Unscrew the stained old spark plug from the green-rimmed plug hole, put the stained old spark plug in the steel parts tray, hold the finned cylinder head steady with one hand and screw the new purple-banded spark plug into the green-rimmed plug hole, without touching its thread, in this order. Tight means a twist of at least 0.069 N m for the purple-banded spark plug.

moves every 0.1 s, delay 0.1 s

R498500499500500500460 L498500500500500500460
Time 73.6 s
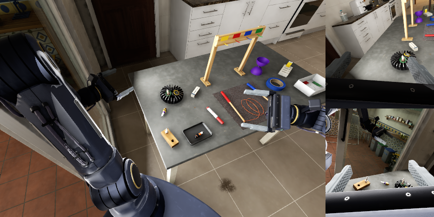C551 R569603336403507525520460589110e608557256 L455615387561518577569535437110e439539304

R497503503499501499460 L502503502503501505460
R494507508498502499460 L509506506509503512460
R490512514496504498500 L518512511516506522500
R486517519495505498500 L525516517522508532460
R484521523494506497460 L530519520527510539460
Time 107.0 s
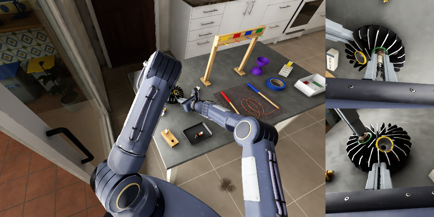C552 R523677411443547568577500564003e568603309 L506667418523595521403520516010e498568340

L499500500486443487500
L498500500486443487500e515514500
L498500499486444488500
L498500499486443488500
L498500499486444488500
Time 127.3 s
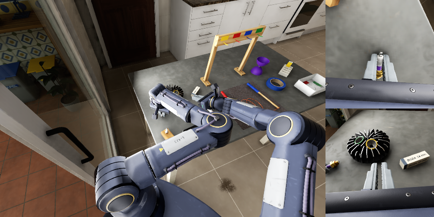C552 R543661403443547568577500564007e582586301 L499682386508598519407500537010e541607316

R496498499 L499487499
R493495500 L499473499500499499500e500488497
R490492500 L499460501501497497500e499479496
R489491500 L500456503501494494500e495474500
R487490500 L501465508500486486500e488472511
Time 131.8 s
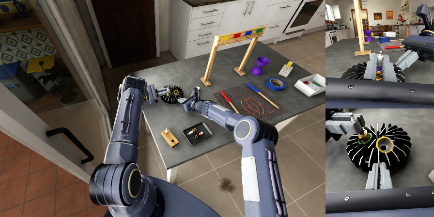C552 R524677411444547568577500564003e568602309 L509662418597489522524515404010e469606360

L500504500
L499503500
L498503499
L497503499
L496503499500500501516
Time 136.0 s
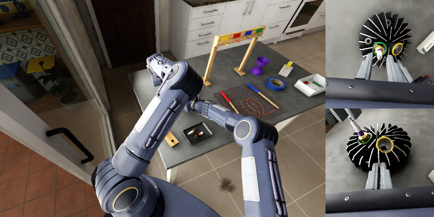C552 R523677411444547568577500564003e568602309 L505662417523595521595474515021e512575336

L503515502
L501510502
L499505501500500500479
hold
hold
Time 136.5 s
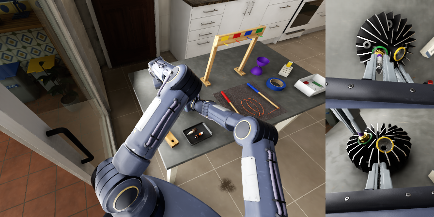C552 R523677411444547568577500564003e568602309 L506666418523595520595474515010e512578337

hold
L499500499501504500500e503507502
L499501499506523505500
L499501499511545510500
L499501499514557512500
L499501499514559512500e493498504
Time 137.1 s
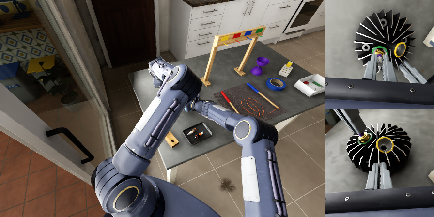C552 R523677411444547568577500564003e568602309 L506666418523595521596481482010e512577337

L498501499514560512500
L498501499515560512500
L498501499515560512500e492498504
L498501499515560513500
L498501499514559513500
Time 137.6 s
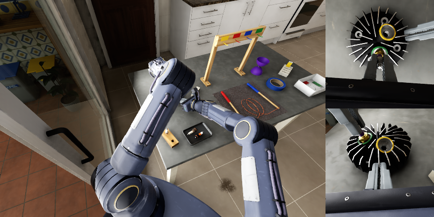C552 R523677411444547568577500564003e568602309 L506666418523595521520516403010e506572338

L498501500514560513500
L498501500514559513500e490498505
L498501500515559512500
L498501500515559512500e490499505
L498501500514559512500
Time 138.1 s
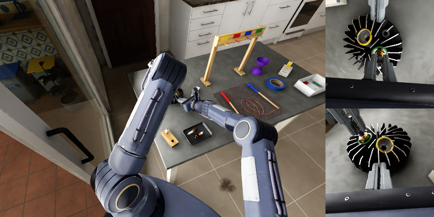C552 R523677411444547568577500564003e568602309 L506666418523595521423531444010e499568340

L498500500515560513500
L499500500515558512500
L499500500515560512500
L499500500515559512500e489501505
L499500500515560512500
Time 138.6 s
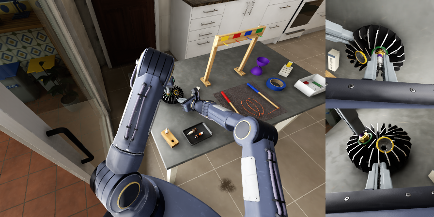C552 R523677411444547568577500564003e568602309 L506666418523595520408514538010e492566341

L499500500515559512500
L499500500515560512500
L499500500515561512500
L499500500515559512500e487503506
L499500500515559512500
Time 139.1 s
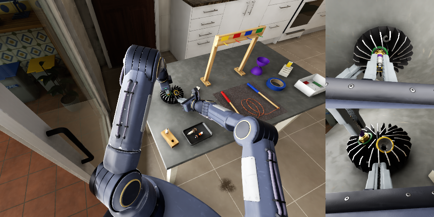C552 R524677411444547568577500564003e568602309 L506666418523595520491481598010e483564342

L499500499514559512500
L499500499513556511500
L499500499509537507500
L499500499503514502500
hold
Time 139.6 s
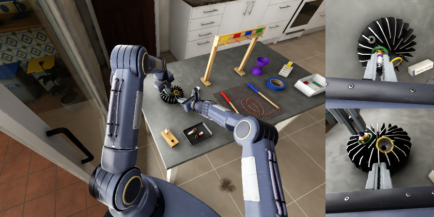C552 R524677411444547568577500564003e568602309 L506666418523595521577469556010e475564344

hold
L499500499500500499511
hold
hold
hold
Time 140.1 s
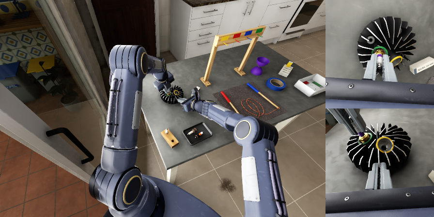C552 R523677411444547568577500564003e568602309 L506666418523595521577469556010e474564344

hold
hold
L499500499499496499500
L499501499494476495500e515504501
L499501499489454490500
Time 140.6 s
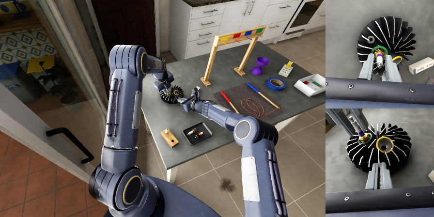C552 R523677411444547568577500564003e568602309 L506666418524595521574469560021e474564344

L499500500486442488500
L498500500485442487500
L499500500485442487500e523507499
L498500499485440487500
L499500499485441488500
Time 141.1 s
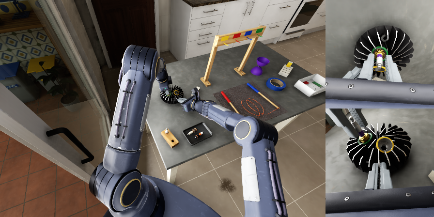C552 R523677411444547568577500564003e568602309 L506666418524595520470487594021e485564342

L498501499485440487500
L499501500485439487500
L499500499486441488500e523510498
L499500499485441488500
L498500499485441487500
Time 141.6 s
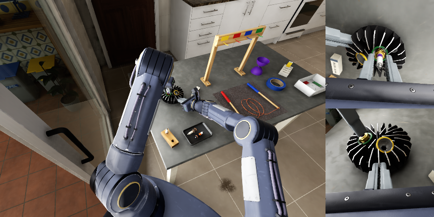C552 R523676411444547568577500564003e568602309 L506666418523595520403520517021e494566340

L498500500486441487500e519512500
L499500500486442487500
L499500499485440487500
L498500499485439487500
L499501499486441487500e518513499
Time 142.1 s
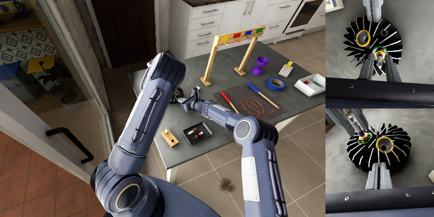C552 R523676411444547568577500564003e568602309 L506666418523595520447530421021e502570339

L499501500485440487500
L499500500485440487500
L498500500486442488500
L498500499486441487500e514514499
L499500499486441487500
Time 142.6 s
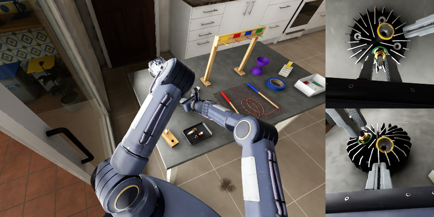C552 R523676411444547568577500564003e568602309 L506666418523595521551506414021e508574338

L499500499485441487500
L498500499485442487500
L498501499485441487500e511514501
L499500500487445489479
L500500499491464493500
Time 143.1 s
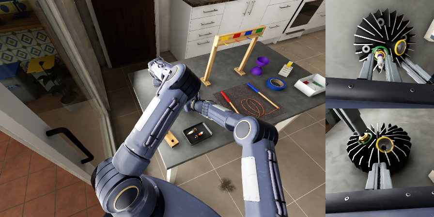C552 R523677411444547568577500564003e568602309 L506666418524595520597477493021e512577337

L499500499497486497500
hold
hold
hold
L498500500501504501500
L498500500506524505500
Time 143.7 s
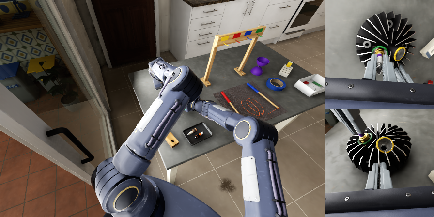C552 R523677411444547568577500564003e568602309 L506666418523595521595473516010e513579337

L499500500511546509500e496500502
L499501500514558512500
L499501500515559512500
L499501500515559512500e492497504
L499501500515560512500
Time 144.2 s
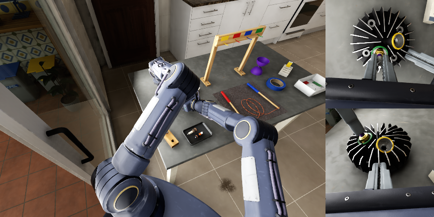C552 R523677411444547568577500564003e568602309 L506666418523595520582493443010e510576338

L499501500514559512500
L499501500515560512500e492497504
L499501500515560512500
L499501500515560512500
L499501500515560512500
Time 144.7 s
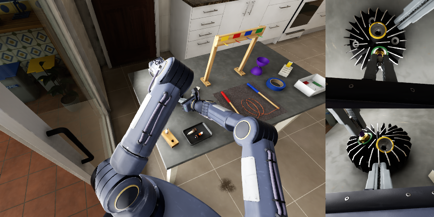C552 R523677411444547568577500564003e568602309 L506667418523595521488524404010e505572339

L499501499515560512500e490498504
L499501499514559512500
L499501499514559512500
L499501499514559512500
L499501499515560512500
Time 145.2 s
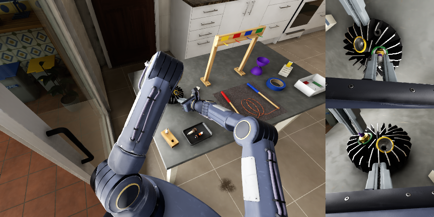C552 R523677411444547568577500564003e568602309 L506666418523595521405527484010e496567340

L499501499515560512500e488500505
L499501499515560513500
L499501499515560513500
L499501499514558512500
L499501499514559512500
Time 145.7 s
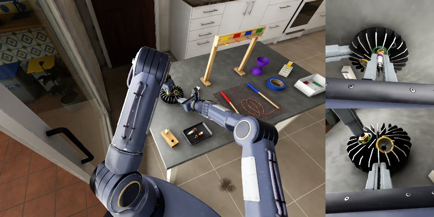C552 R523676411444547568577500564003e568602309 L506666418523595521433500574010e489565341

L498501500514559512500e488503506
L498501500514559512500
L499501500514559512500
L499501500515559512500
L499501500514555511500
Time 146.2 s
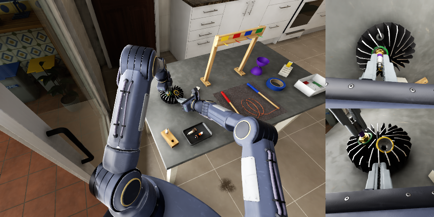C552 R523677411444547568577500564003e568602309 L506667418523595520534473590010e480564343

L499501500509535507500
L499500500503514502500
hold
hold
L499500500500499500511
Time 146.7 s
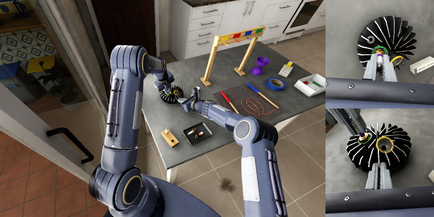C552 R524677411444547568577500564003e568602309 L506667418523595520577469556010e475564344

hold
hold
hold
hold
L498501499
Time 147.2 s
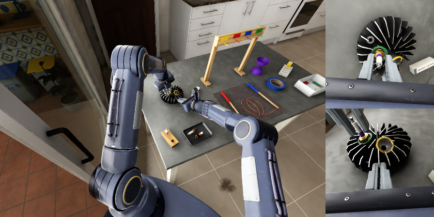C552 R523677411444547568577500564003e568602309 L506667418523595520577469556021e475564344

L498501499499496499500
L498500499495476495500e513504500
L499500499489455490500
L499500499486444487500
L498500500485440487500e524505499
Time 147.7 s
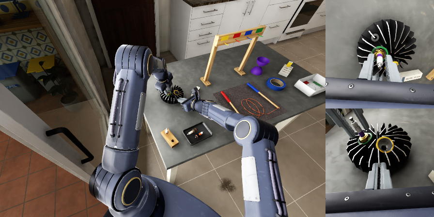C552 R523676411444547568577500564003e568602309 L506666418524595520534472590021e479564343

L499500499485439487500
L500500499486442488500
L498501499485440487500
L499501499485440487500
L499500500485441487500e523510499
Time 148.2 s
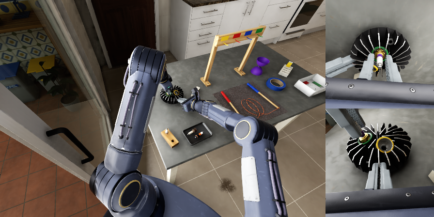C552 R523677411444547568577500564003e568602309 L506667418523595521441497580021e487565342

L499500499485440487500
L499500500486441487500
L498501499485441487500
L498500499485441487500e520513499
L499500499485440487500
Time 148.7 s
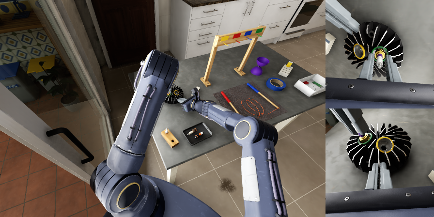C552 R524677411444547568577500564003e568602309 L506667418524595520408529473021e498568340

L499500499485441488500
L498500500485441488500
L498500500486441487500
L499501499486440487500e517514499
L499500499485440487500
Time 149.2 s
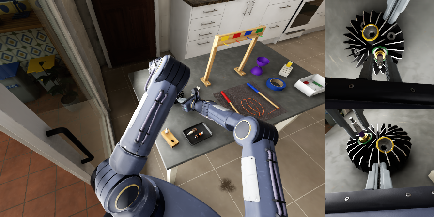C552 R523677411444547568577500564003e568602309 L506667418523595521487524404021e505572339

L499500499485440487500
L498500500486440487500
L498501499485440487500e513514500
L499500499485441487500
L499500500485441487500
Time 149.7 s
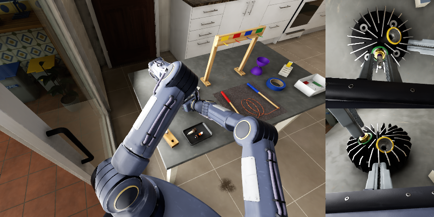C552 R523677411444547568577500564003e568602309 L506667418524595520581492442021e511577338

L498500500486440488500e510513500
L498501500486444488479
L499501499491463492500
hold
L499500499
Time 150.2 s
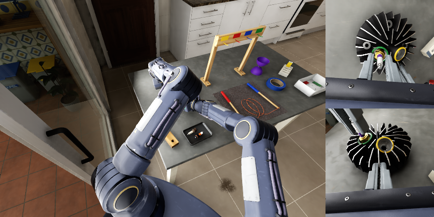C552 R523677411444547568577500564003e568602309 L506667418523595521595473515021e513579337

L499500499500500500500
hold
L499500499501504501500
L499500499506524505500
L499500499511545509500e497501503
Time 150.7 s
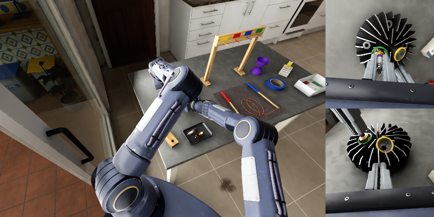C552 R523677411444547568577500564003e568602309 L506667418523595521597476502010e513578337

L498500499514557512500
L498500499515559512500
L498500499514559512500e492497504
L498500499515560513500
L498500499515559512500
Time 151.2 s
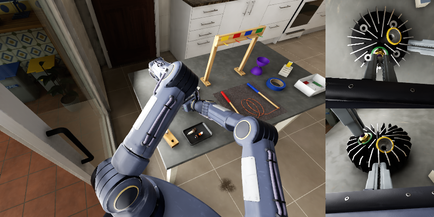C552 R523677411444547568577500564003e568602309 L506667418523595521551506414010e509575338

L498500499514560512500e491498505
L498500499514560513500
L498500499515559513500
L498500500515561513500
L498500500514560513500e490499505
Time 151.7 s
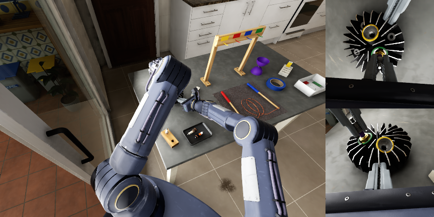C552 R523677411444547568577500564003e568602309 L506667418523595521456529415010e504571339

L498500500514559512500
L498500500515560512500
L498500500515560513500e489499505
L498500500515559512500
L499500500515560512500
